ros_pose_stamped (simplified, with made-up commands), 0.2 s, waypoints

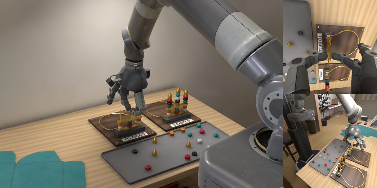R 718 -124 98, 10 -2 -99, 99 -14 11, 10, tips 0 -19 158, 30 95 176, 0 15 161, -30 95 176. Camera -307 724 782, 68 -60 -42, -65 -76 3
pose: {position: {x: 0.7181, y: -0.1243, z: 0.0984}, orientation: {x: 0.753, y: 0.656, z: 0.033, w: 0.041}}
gripper: {position: 0.0100}
thumb: {thumb_x: 0.0000, thumb_y: -0.0188, thumb_z: 0.1581}
index: {index_x: 0.0303, index_y: 0.0948, index_z: 0.1764}
middle: {middle_x: 0.0000, middle_y: 0.0146, middle_z: 0.1607}
ring: {ring_x: -0.0303, ring_y: 0.0949, ring_z: 0.1763}

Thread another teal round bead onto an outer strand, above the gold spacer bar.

pose: {position: {x: 0.7146, y: -0.1278, z: 0.1432}, orientation: {x: 0.744, y: 0.666, z: 0.034, w: 0.037}}
gripper: {position: 0.0171}
thumb: {thumb_x: 0.0000, thumb_y: -0.0207, thumb_z: 0.1581}
index: {index_x: 0.0303, index_y: 0.1138, index_z: 0.1654}
middle: {middle_x: 0.0000, middle_y: 0.0191, middle_z: 0.1606}
ring: {ring_x: -0.0303, ring_y: 0.1139, ring_z: 0.1653}
